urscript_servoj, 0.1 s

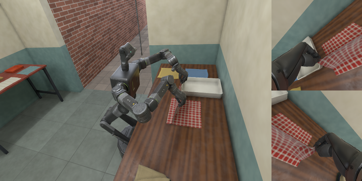R joints 102 42 -81 113 70 -91 69, 481 -145 220, -10 -3 -99, 100 -1 -10, 0, tips 16 56 118, 22 59 127, 3 49 122, -12 50 122, -28 51 109. L joints 103 42 -81 112 71 -91 68, 482 142 226, -10 3 -99, -99 0 10, 0, tips 14 -45 124, 22 -51 126, 4 -50 127, -13 -47 122, -27 -49 110. Torso joints 253. Base. Camera 523 -1017 986, -32 75 -58, 94 30 -13
servoj([1.7783, 0.7417, -1.4198, 1.9773, 1.2270, -1.5928, 1.2037]) # right
rq_move(255) # right
set_thumb([0.016, 0.056, 0.118]) # right
set_index([0.022, 0.059, 0.127]) # right
set_middle([0.003, 0.049, 0.122]) # right
set_ring([-0.012, 0.050, 0.122]) # right
set_little([-0.028, 0.051, 0.109]) # right
servoj([1.7957, 0.7289, -1.4214, 1.9615, 1.2446, -1.5961, 1.1878]) # left
rq_move(255) # left
set_thumb([0.014, -0.045, 0.124]) # left
set_index([0.022, -0.051, 0.126]) # left
set_middle([0.004, -0.050, 0.127]) # left
set_ring([-0.013, -0.047, 0.122]) # left
set_little([-0.027, -0.049, 0.110]) # left
set_torso([0.253])
set_base([0.000, 0.000, 0.0000])

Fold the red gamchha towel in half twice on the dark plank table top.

servoj([1.7598, 0.7331, -1.4325, 1.9547, 1.2117, -1.5771, 1.1825]) # right
set_thumb([0.019, 0.071, 0.108]) # right
set_index([0.020, 0.036, 0.116]) # right
set_middle([0.004, 0.046, 0.121]) # right
set_little([-0.028, 0.052, 0.109]) # right
servoj([1.7722, 0.7241, -1.4331, 1.9438, 1.2223, -1.5753, 1.1792]) # left
set_thumb([0.019, -0.078, 0.105]) # left
set_index([0.018, -0.029, 0.115]) # left
set_middle([0.005, -0.039, 0.120]) # left
set_little([-0.028, -0.050, 0.110]) # left
